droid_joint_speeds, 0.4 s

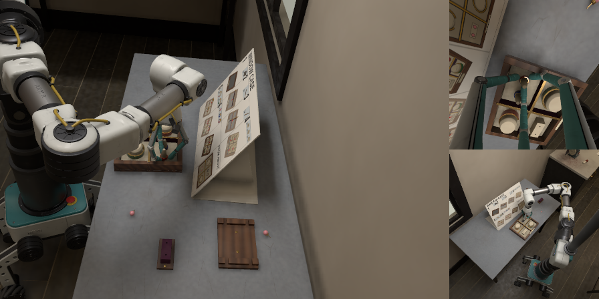R joints 93 83 -91 121 -92 88 66, 382 -344 852, -3 0 -100, -88 48 2, 24, tips 0 -18 199, 16 10 199, -17 9 199. Torso joints 280. Base. Camera 124 -1174 1707, 36 64 -68, 92 -38 12

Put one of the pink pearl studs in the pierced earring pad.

[0.04, 0.00, 0.05, 0.00, 0.05, 0.07, 0.00, 0.84, 0.000, 0.000, 0.000, 0.000, 0.000, 0.000, -0.004, 0.002, 0.000, 0.000, 0.000, 0.000, 0.000]
